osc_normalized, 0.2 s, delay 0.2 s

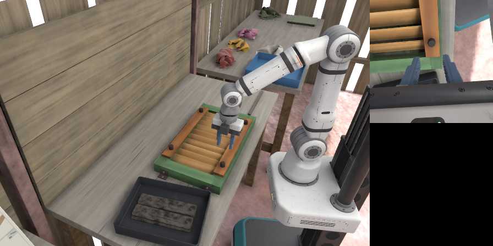R 382 36 982, 0 0 -100, -95 32 0, 40. Base. Camera 447 955 1733, 9 -81 -58, -99 -12 2

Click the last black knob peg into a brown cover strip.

[0.002, -0.003, 0.004, 0.000, 0.000, 0.000, 0.28, 0.000, 0.000, 0.000]
